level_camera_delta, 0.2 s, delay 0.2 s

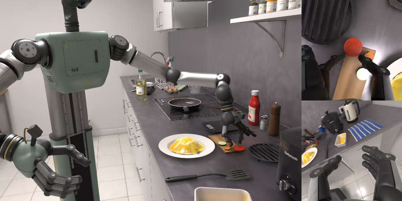R -188 304 514, 90 44 -1, -13 25 -96, 53, tips 0 -36 145, 23 34 147, 0 35 147, -23 35 146. L 377 497 1057, 17 93 -32, -92 4 -38, 33, tips 0 26 145, 23 -99 132, 0 -25 147, -23 -103 129. Base. Camera 531, -1 25 97, 100 5 0

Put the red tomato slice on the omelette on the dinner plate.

R500500500500500500501i500500500m500500500r500500500 L502499492489485493526t500513500i500496496m500487500 B500500500
